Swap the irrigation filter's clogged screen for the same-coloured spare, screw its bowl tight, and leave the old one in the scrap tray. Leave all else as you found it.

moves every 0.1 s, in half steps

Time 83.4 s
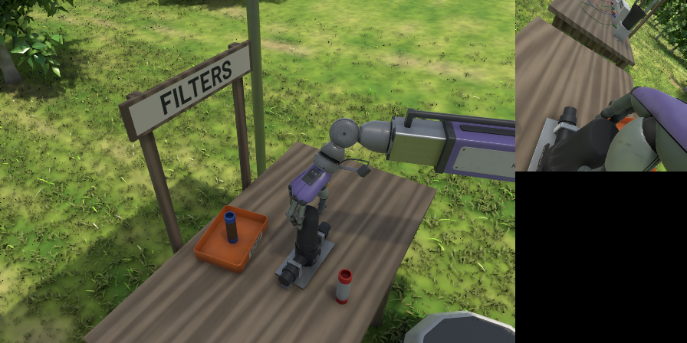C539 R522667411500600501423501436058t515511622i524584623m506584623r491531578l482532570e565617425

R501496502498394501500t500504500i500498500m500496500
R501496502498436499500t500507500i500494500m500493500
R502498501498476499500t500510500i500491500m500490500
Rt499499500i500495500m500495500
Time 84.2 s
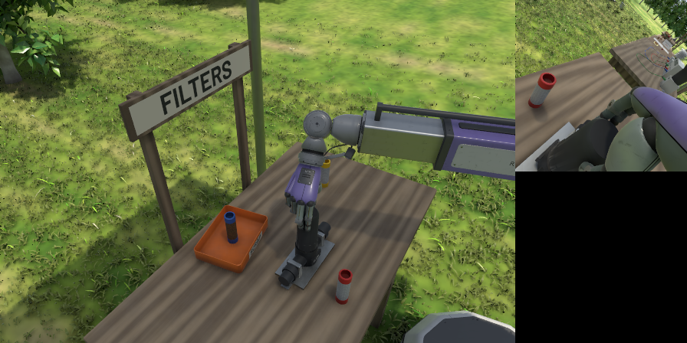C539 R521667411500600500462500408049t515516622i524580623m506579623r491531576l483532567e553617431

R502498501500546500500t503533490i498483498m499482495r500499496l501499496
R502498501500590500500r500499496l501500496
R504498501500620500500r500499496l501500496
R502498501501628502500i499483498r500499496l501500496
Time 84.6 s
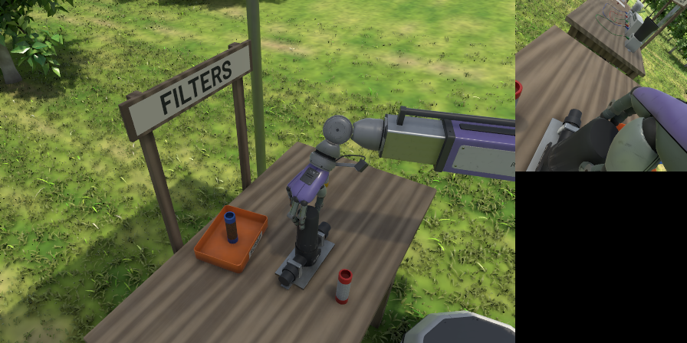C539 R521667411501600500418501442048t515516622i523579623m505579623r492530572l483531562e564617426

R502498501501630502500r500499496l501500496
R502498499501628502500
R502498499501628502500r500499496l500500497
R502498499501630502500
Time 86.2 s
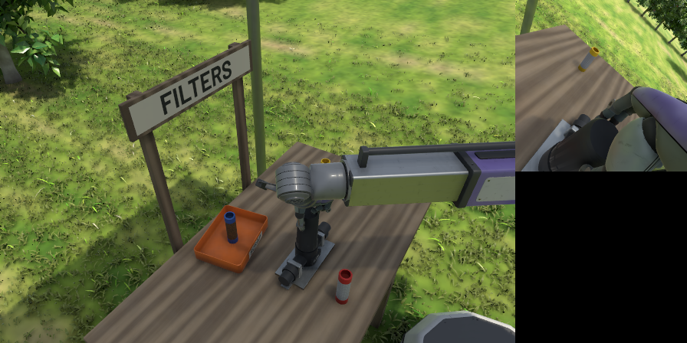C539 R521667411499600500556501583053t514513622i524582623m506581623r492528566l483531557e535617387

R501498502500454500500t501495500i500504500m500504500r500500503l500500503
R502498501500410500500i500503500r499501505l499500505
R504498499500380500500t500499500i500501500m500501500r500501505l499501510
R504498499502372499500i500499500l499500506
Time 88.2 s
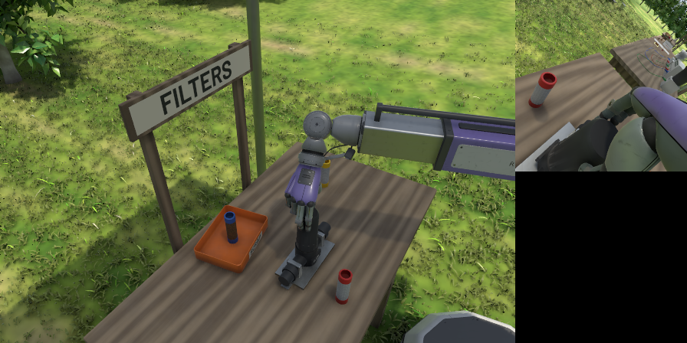C539 R521667411500600500462500407050t515514623i524580623m506580623r491531578l481532571e553618431

Rt501511498i499497500m500493498r500499498l501500498
Rt502524493i498490499m500487496r500499496l502499496
Rt503533490i499484498m500482495
R502498501500522500500r500499496l502500496
R502498499500558500500t503533490i498483498m500481495r500499496l502500496
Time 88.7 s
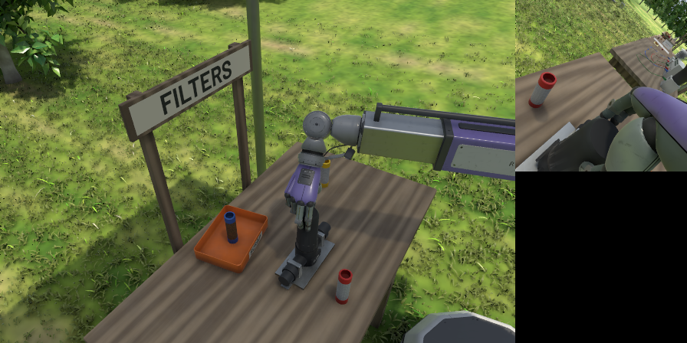C539 R521667411500600500459500409048t515516622i524579623m506579623r491530575l483531566e553618431

R504498499500590500500r500499496l502500496
R504498499501606502500r500499496l501499496
R502498501501608502500r500499496l501499496
R502498501501608502500
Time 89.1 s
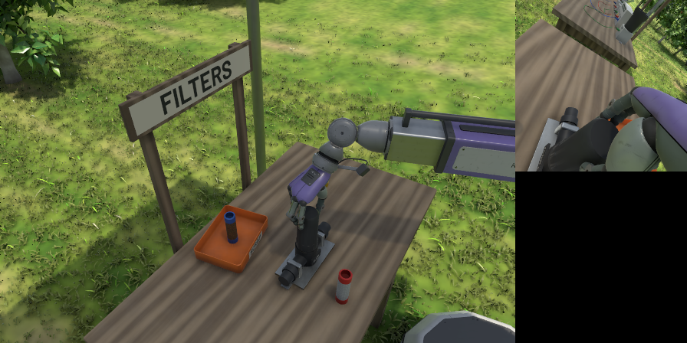C539 R521667411501600500414501449048t514516622i524579623m506579623r491529571l484530561e568618422

R502498501501608502500t504533489r500499496l500500498
R502498499501608502500r500499496l500501498
R502498499501608502500
R502498499501610502500r500500496l500501499
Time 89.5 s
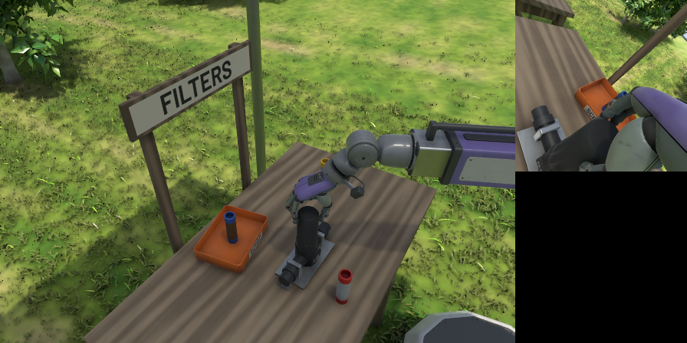C539 R521667411500600500401501516048t515516622i524579623m506579623r492528567l483531558e574618407

R502498499501610502500
R502498499500610500500
R501498502502598499500
R501496502502580499500
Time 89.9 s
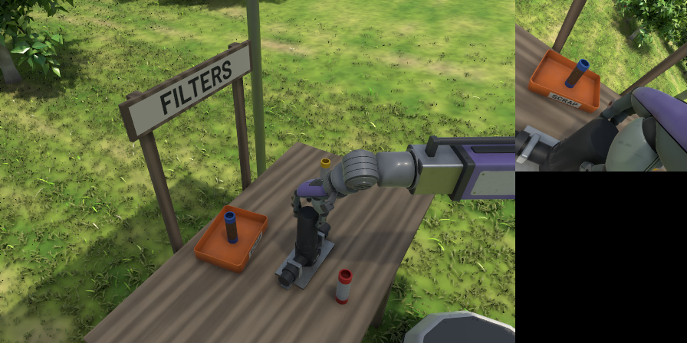C539 R521667411500600499434500575048t515516622i524579623m506579623r492528565l483531557e568618393

R502496501502564499500
R502498501500556500500
R502498501500554500500
R502496501500554500500
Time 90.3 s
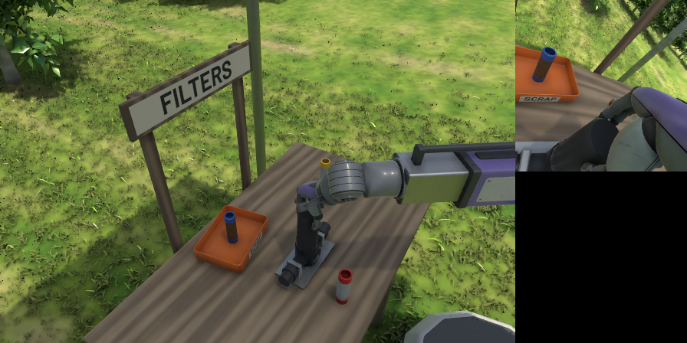C539 R521667411499600500463500593048t513516622i524579623m506579623r492528565l483531557e560618388

R502496501499556498500
R502498501499556498500t508533490r500501498
R504498501500556500500
R504496501500554500500t511533489m499480494
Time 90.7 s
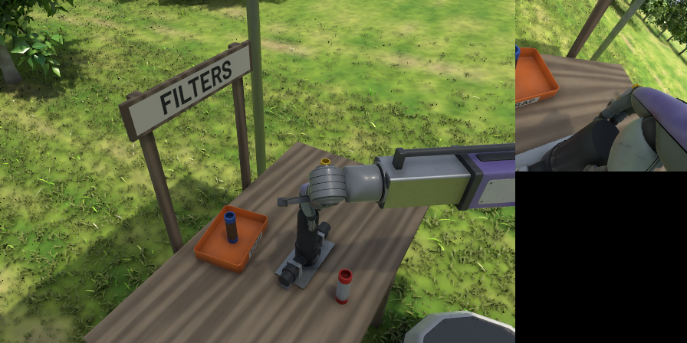C539 R521667411499600500502500600047t508516621i526578623m507579623r492529565l483531557e550618385

R506496500500544500500
R504496501499528498500t517533489r500500498
Rt520533489m497479494
Rt522533489
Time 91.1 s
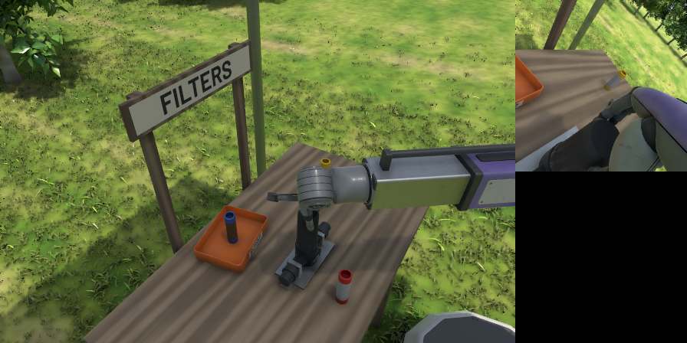C539 R521667411500600500520500598046t505517621i526578623m508579623r492529564l483531557e545618385

hold
Rt514526494i497488499m499485496
R500496500500500500500t506509499i498496500m501496499r500500499l501500500
R500496500500498500500t499500500i499500500m501501500r500500501l501500500
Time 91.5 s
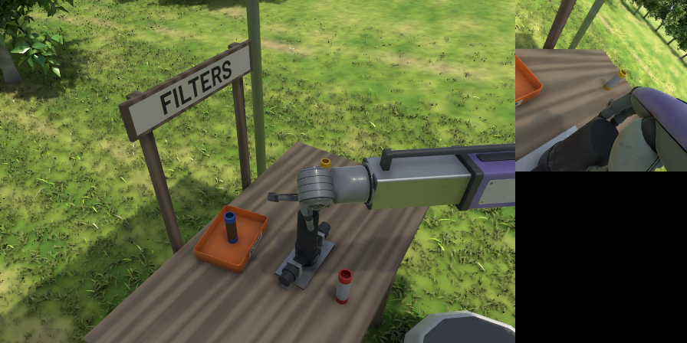C539 R522667411500600500519500598047t506517621i526578623m505578623r492529564l483531556e545618385

Rt499499500i499500500m501502500r499500500l500500501
Ri500501500m501501500r499500500l499500500
Rt500499500m501501500r500500499
R502494501t501497500i500502500m501503500
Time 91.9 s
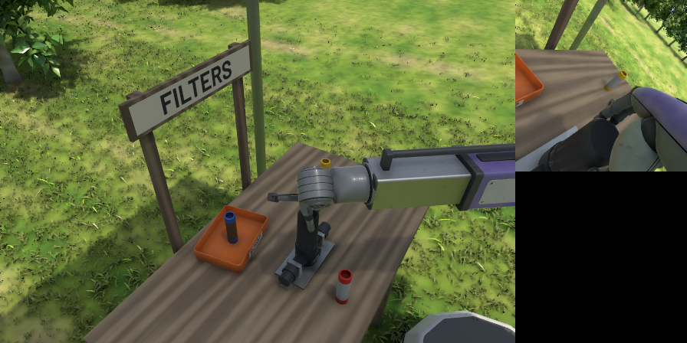C539 R521667411500600500519500598051t504515621i526580623m506581623r492528565l482531556e545618385

R502478501t504493500i499506500m500507500r500500503l500500502
R502458501501500502500t507492500i498509499m500510499r500501507l501499506
R504440501500500506500t507491500i498510499m500510499r500501506l500500510
R511432501502500512500t506491501i499510499m500510500r500502508l500501507
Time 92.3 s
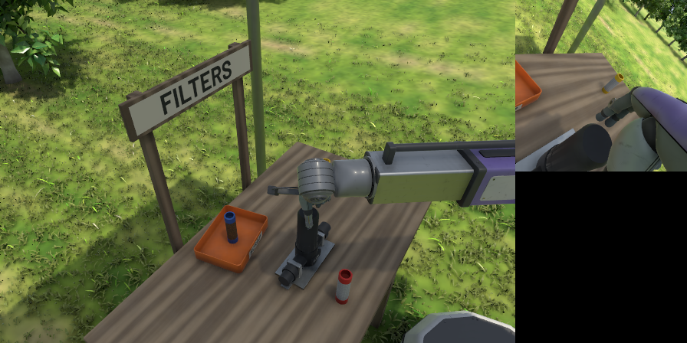C539 R521661411499600500519500598068t510507621i524589623m507591623r492529570l483530561e546612385

R525430499504502522500t504490500i500510498m500510500r500501503l500500505
R541428496507504531500t503489500i500510497m500511500r499501503l500500505
R555432494507504538500t501489500i500509497m500508500r499501504l500501505
R559442495507502536500t501492500r500501503
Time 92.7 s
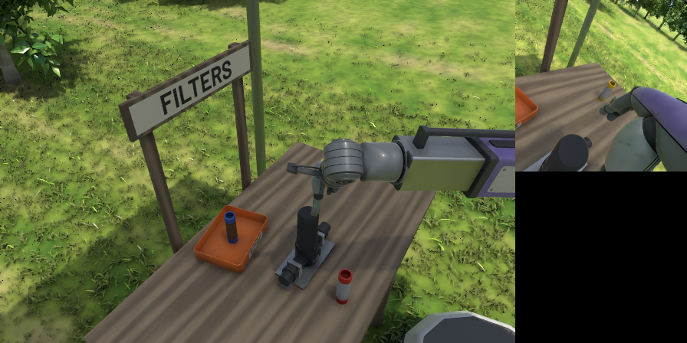C539 R527648410481598504521500598093t515494622i524601620m507603623r491531576l482531568e559603383

R553460496507502529500r500501502
R541476496504502522500l500501502
R523490499
hold
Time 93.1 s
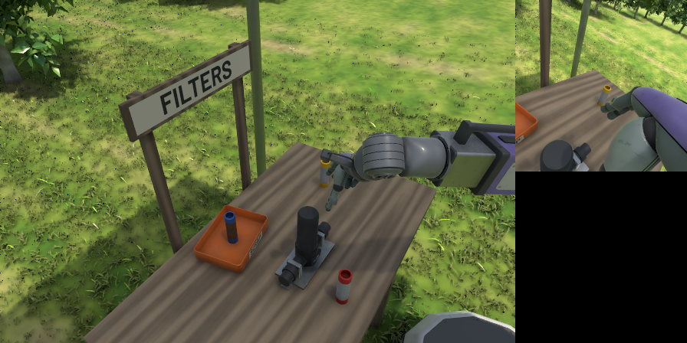C539 R534642409466594507522500598093t515490622i524604619m507605623r491532578l482532570e573601381

hold
hold
hold
hold
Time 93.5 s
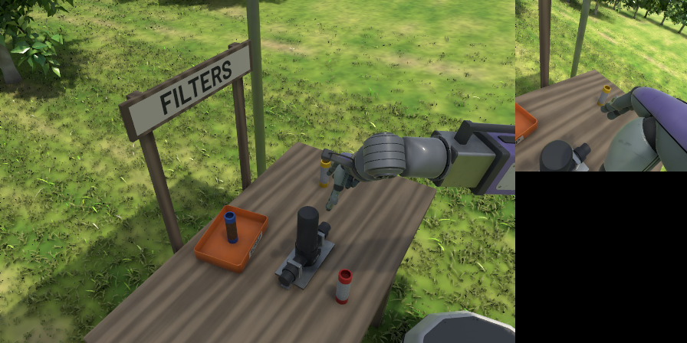C539 R534642410466594507522500598093t515490622i524604619m507605623r491532578l482532570e573601381

hold
hold
R502498501
hold
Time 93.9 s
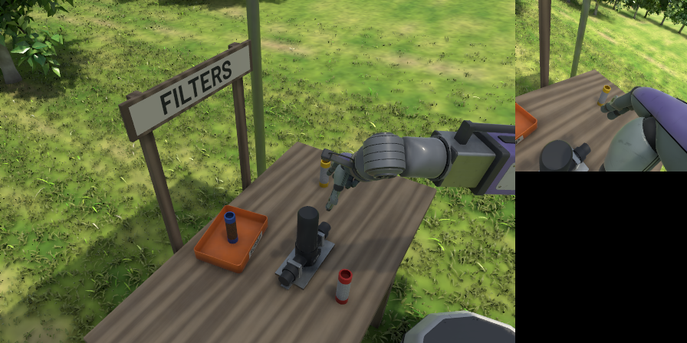C539 R534642410467594507522500598093t515490622i524604619m507605623r491532578l482532570e573601381

hold
hold
hold
hold
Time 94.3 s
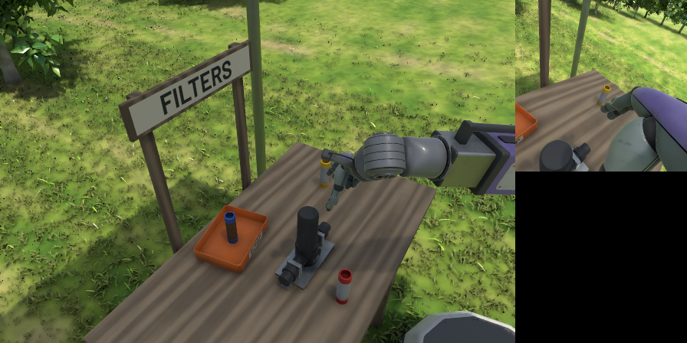C539 R534642410467594507522500598093t515490622i524604619m507605623r491532578l482532570e573601381

done
